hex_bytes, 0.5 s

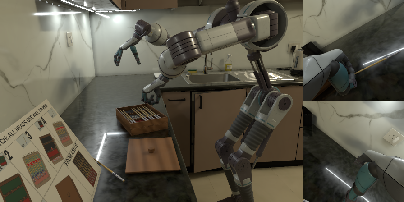R -164 218 1691, 0 100 0, -98 0 -18, 119, tips 21 -14 152, 30 130 154, 6 130 154. L -19 447 1456, -1 100 5, 98 0 20, 0, tips 24 -49 133, 28 -67 135, 9 -55 84. Base. Camera 1284, -1 28 96, 100 4 0

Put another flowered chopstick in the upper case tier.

8008008008008008000008008008008008008008008008007FF7DC5447DE9FB870FFF8008008008008008008007F27EF800800800
